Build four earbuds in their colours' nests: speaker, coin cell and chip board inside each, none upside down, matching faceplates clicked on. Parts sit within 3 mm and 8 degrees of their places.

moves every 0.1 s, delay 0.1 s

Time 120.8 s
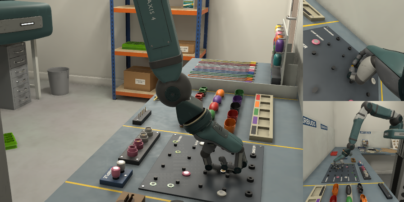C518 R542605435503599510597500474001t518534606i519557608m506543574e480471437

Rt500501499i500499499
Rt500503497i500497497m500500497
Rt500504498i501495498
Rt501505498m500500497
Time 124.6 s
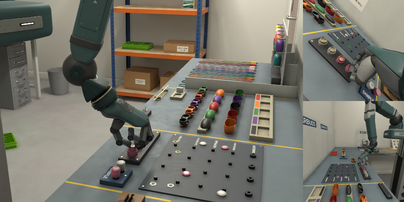C518 R490598453501599510599500486002t518534606i519556608m507544563e478459448

Rt500495501i499509500m500499503
Rt500497500m500499506
Rt500499500m500500507
Ri500501500m500500506
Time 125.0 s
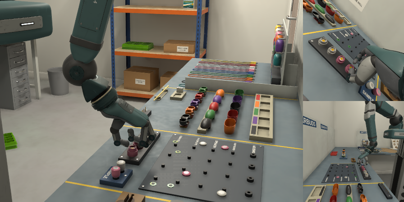C518 R490598453501599510599500486010t518529607i518564608m507543567e478459448

Rm500500505
Rm500500504
hold
hold
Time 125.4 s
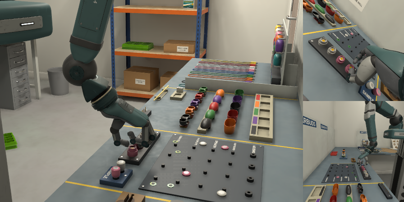C518 R490598453501599510599500486010t518529607i518565608m507543574e478459448

R501495501t500499500i500501500
R503491503500499500500
R511491510499496499500
R521494517498493499500
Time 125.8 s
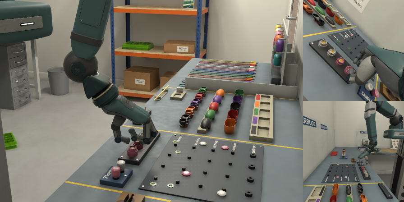C518 R491596454501599510599500487011t518528607i518565608m507544574e477457448

R531497525497489499500
R536499530496487499500
R538500532495486498500
R538500532495486498500
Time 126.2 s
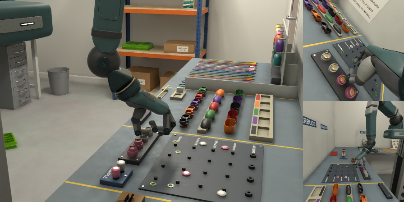C518 R504595464501600505600498504012t518528607i518566608m507544574e475455455

R532505528496489498500
R525511522498493498500
R515514513499496499500
R506513506
